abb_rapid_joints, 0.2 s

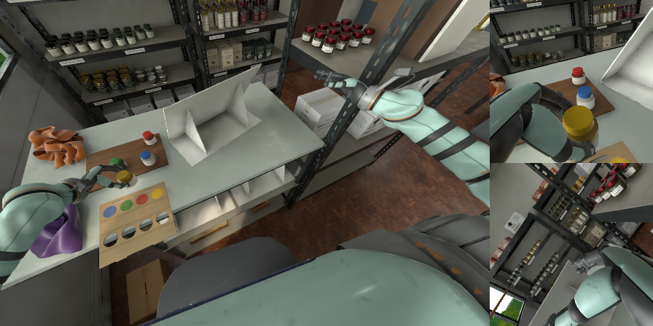R joints -11 74 15 112 -52 21 -139, 462 -375 339, 42 90 10, 89 -40 -22, 81, tips 13 -10 103, 18 89 104, 3 90 105. L joints 9 55 -14 116 65 -58 74, 461 258 108, 13 -58 -80, -98 -21 0, 40, tips 13 -12 105, 18 -64 105, 3 -63 105. Torso joints 326. Base. Camera 88 -23 585, 54 -18 -82, -30 -95 1
T_ROB_R: MoveAbsJ [-10.8,73.6,14.8,111.7,-51.5,20.7,-138.9], vmax, fine, tool0;
T_ROB_R: g_MoveTo 80.6;
T_ROB_R: Set_thumb [12.6,-10.3,103.3];
T_ROB_R: Set_index [17.8,89.0,104.3];
T_ROB_R: Set_middle [3.4,89.6,105.3];
T_ROB_L: MoveAbsJ [9.3,54.6,-13.7,116.0,65.1,-58.4,74.3], vmax, fine, tool0;
T_ROB_L: g_MoveTo 39.7;
T_ROB_L: Set_thumb [12.9,-11.6,104.5];
T_ROB_L: Set_index [18.1,-64.2,105.5];
T_ROB_L: Set_middle [3.4,-63.5,105.4];
Set_torso [325.9];
Set_base [0.0,0.0,0.0];

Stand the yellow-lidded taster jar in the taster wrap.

T_ROB_R: MoveAbsJ [-10.8,73.6,14.7,111.6,-51.5,20.7,-138.9], vmax, fine, tool0;
T_ROB_L: MoveAbsJ [7.2,53.0,-15.7,117.6,63.2,-56.6,71.6], vmax, fine, tool0;
T_ROB_L: g_MoveTo 24.7;
T_ROB_L: Set_thumb [14.0,-26.2,102.5];
T_ROB_L: Set_index [17.8,-55.6,104.3];
T_ROB_L: Set_middle [3.6,-58.0,104.2];
Set_base [0.0,-0.1,0.0];
